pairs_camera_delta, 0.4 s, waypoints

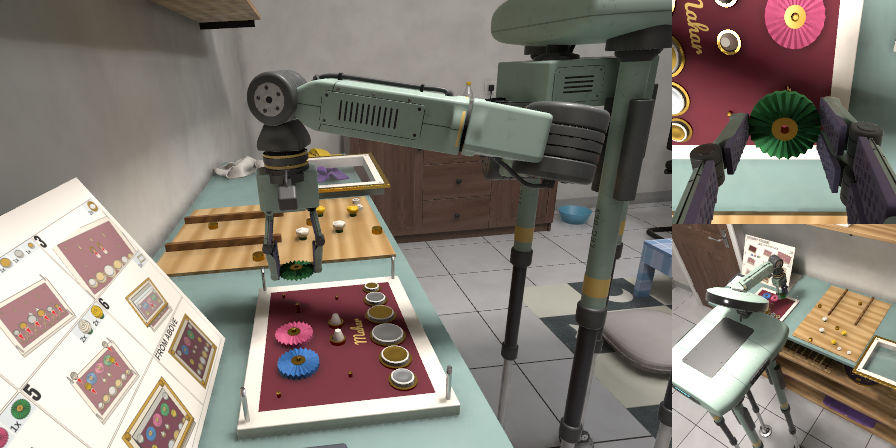R -62 59 668, 6 93 36, -99 8 -6, 52. Base. Camera 383, -5 -94 -35

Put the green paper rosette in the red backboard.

position x=+1 y=+39 z=+1 rotation rx=-0.4 ry=+0.1 rz=+0.1 grip=-6 | base forward=+0 left=+0 turn_left=+0.0
